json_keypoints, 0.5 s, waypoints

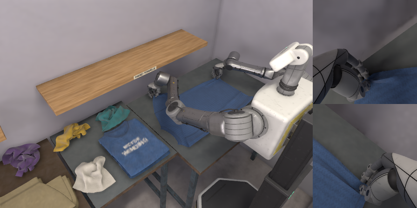R 683 -457 16, -10 0 -99, 99 1 -10, 0, tips 19 51 130, 25 65 134, 6 65 134, -11 65 131. L 819 54 15, -11 0 -99, -99 0 11, 0, tips 19 -51 129, 25 -64 134, 6 -63 132, -11 -66 131. Base. Camera -201 887 1139, 57 -47 -67, -63 -77 0
{"right": {"points": [695.9, -457.4, 135.3, 673.5, -456.9, 17.0, 693.4, -456.8, 14.9], "thumb": [19.0, 50.6, 129.6], "index": [24.5, 65.4, 134.1], "middle": [6.1, 64.6, 133.5], "ring": [-11.5, 65.4, 131.4]}, "left": {"points": [832.2, 53.7, 134.6, 809.2, 53.7, 16.4, 829.1, 53.7, 14.2], "thumb": [19.0, -50.6, 129.0], "index": [24.7, -64.3, 133.6], "middle": [6.5, -63.4, 132.0], "ring": [-11.0, -66.1, 131.4]}, "base": [0.0, 0.0, 0.000]}

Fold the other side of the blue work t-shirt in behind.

{"right": {"points": [696.0, -456.2, 130.7, 667.5, -456.5, 13.7, 687.2, -456.4, 10.6], "thumb": [21.1, 73.2, 117.7], "index": [22.6, 46.3, 127.2], "middle": [6.2, 56.9, 131.0], "ring": [-11.5, 61.2, 131.5]}, "left": {"points": [832.1, 52.9, 131.4, 803.3, 53.2, 14.5, 823.1, 53.2, 11.4], "thumb": [21.1, -72.0, 118.3], "index": [22.0, -45.8, 127.4], "middle": [5.7, -57.2, 130.9], "ring": [-11.0, -62.0, 131.4]}}
